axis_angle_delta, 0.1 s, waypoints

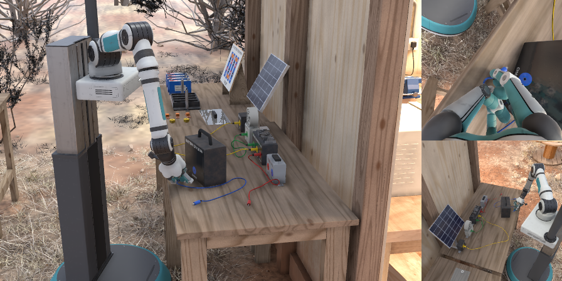R 420 -232 23, 9 58 -81, 98 10 18, 32, tips 0 32 91, 10 -6 150, 4 12 150, -16 22 108, 18 6 106. Base. Camera 886 -2178 897, -16 93 -33, 99 17 -1

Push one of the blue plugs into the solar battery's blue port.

position: 0.0 0.0 0.5; rotation: 0.29 0.48 0.83 0.4; gripper: 1.6; thumb: 0.0 -0.4 1.0; index: -0.4 0.3 -0.1; middle: -0.1 -0.4 -0.1; ring: 0.0 0.0 0.0; little: 0.5 0.2 -1.5
base: 0.0 0.1 0.0
